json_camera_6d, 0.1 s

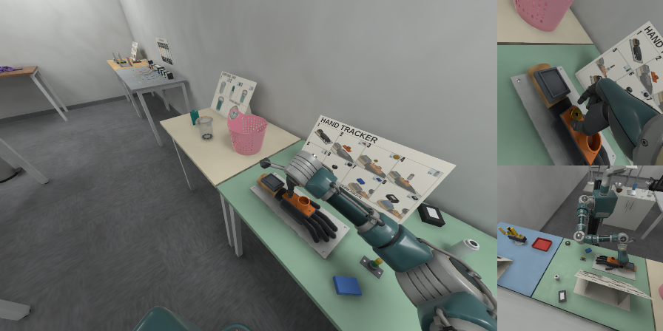R 158 88 621, 0 75 66, 36 -61 71, 22, tips 11 19 124, 15 69 125, 6 44 75, -10 41 66, -21 39 59. Base. Camera 1346, 0 -75 -66
{"arm": {"position": [0.158, 0.088, 0.621], "rotation": [-0.934, -0.234, 0.270, 0.357, -0.613, 0.705], "gripper": 0.022, "thumb": [0.011, 0.019, 0.124], "index": [0.015, 0.069, 0.125], "middle": [0.006, 0.044, 0.075], "ring": [-0.010, 0.041, 0.066], "little": [-0.021, 0.039, 0.059]}, "base": [0.000, 0.000, 0.000]}

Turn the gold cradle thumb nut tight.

{"arm": {"position": [0.150, 0.083, 0.627], "rotation": [-0.933, -0.237, 0.271, 0.360, -0.615, 0.701], "gripper": 0.008, "thumb": [0.018, 0.027, 0.124], "index": [0.015, 0.068, 0.125], "middle": [0.006, 0.044, 0.075], "ring": [-0.010, 0.041, 0.066], "little": [-0.021, 0.039, 0.059]}, "base": [0.000, 0.000, 0.001]}
